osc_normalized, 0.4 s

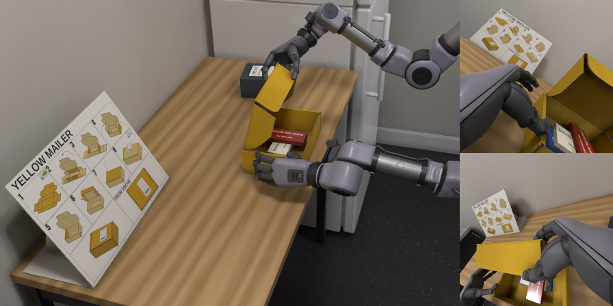R 621 -82 1049, -12 85 -52, 98 1 -20, 65, tips 15 6 125, 24 87 126, 5 87 125, -11 40 66, -27 38 59. L 571 155 939, 60 -74 -30, -80 -59 -14, 72, tips 15 -3 122, 25 -91 125, 5 -90 125, -15 -91 122, -37 -89 109. Base. Camera 200 1329 1809, 32 -76 -57, -94 -35 -7

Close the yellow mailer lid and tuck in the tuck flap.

[-0.185, -0.002, -0.175, -0.019, -0.072, -0.002, -0.09, 0.016, 0.068, -0.001, -0.007, -0.045, 0.000, 0.000, -0.051, -0.003, 0.002, -0.003, -0.010, 0.000, 0.000, 0.000, -0.001, 0.003, 0.106, 0.000, 0.000, 0.000, -0.68, 0.000, 0.000, 0.000, 0.000, 0.000, 0.000, 0.000, 0.000, 0.000, 0.000, 0.000, 0.000, 0.000, 0.000, 0.000, 0.000, 0.000, 0.000]
